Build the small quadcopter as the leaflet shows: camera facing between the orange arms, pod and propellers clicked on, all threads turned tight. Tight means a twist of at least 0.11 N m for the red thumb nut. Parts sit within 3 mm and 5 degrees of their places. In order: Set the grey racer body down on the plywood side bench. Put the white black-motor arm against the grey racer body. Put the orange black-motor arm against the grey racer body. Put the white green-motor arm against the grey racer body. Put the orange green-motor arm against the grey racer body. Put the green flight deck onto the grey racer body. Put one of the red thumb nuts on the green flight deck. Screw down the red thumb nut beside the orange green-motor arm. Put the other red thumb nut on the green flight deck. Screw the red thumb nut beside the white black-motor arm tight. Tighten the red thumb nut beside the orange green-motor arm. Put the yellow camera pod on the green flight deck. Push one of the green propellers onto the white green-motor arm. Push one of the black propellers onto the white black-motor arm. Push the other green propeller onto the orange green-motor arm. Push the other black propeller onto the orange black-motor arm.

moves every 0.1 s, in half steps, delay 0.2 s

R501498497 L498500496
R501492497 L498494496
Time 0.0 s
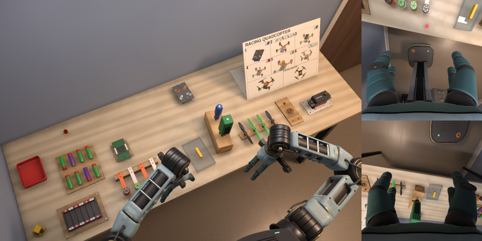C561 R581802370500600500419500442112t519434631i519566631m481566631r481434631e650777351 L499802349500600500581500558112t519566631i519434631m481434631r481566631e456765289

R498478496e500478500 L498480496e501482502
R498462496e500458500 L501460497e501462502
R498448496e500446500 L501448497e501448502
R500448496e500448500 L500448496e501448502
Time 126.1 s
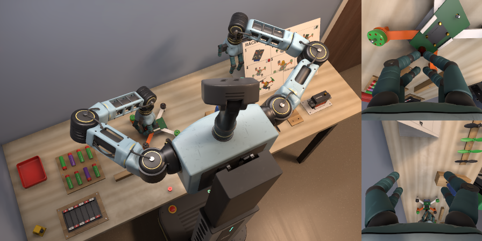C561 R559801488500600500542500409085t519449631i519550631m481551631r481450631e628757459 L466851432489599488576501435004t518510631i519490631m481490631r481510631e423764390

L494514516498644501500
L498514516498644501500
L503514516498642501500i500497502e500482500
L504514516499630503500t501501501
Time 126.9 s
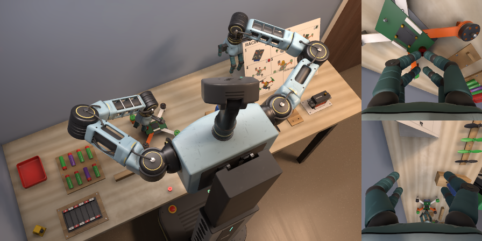C561 R559802489500600500542500409085t519449631i519550631m481551631r481450631e629757459 L465851438486599509446500416004t519511631i519491631m481490631r481510631e423759389

L501502497i500495501
hold
hold
L501500497t500507500i500494500m500494500r500506500
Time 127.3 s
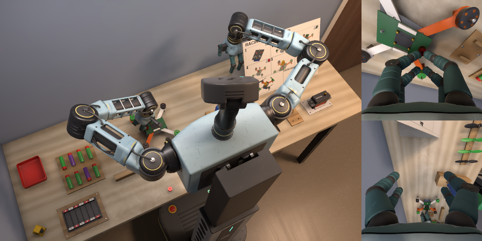C561 R559802489500600500542500409085t519449631i519550631m481551631r481450631e629757459 L465851438486598511436499423006t519511632i519489632m481490631r481510631e423758389

Lt500508500i500497499
L499496498t500508499
L498492496500496500500t499502499
L498490494500478500500t499499499
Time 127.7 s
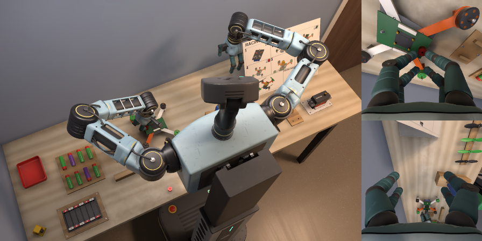C561 R559802489500600500542500409085t519449631i519550631m481551631r481450631e629757458 L465851438486598511436499423017t519517632i519484632m481486631r481514631e423758389

L496492491500452500500t500498500
L495496487502416499500t500498500
L496498484502386499500
L498500479500368500500
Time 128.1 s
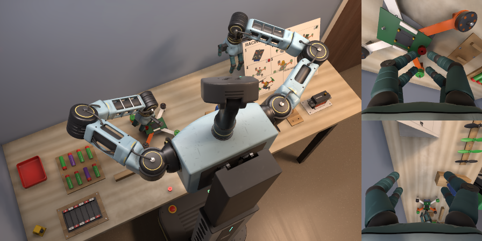C561 R559802489500600500542500409085t519449631i519550631m481551631r481450631e629757458 L465850437485598508449499414017t519517631i519484631m481484631r481516631e422758389

L500500480500362500500e507514512
L504500479501360502500
L507500480501358502500
L512500482501358502500
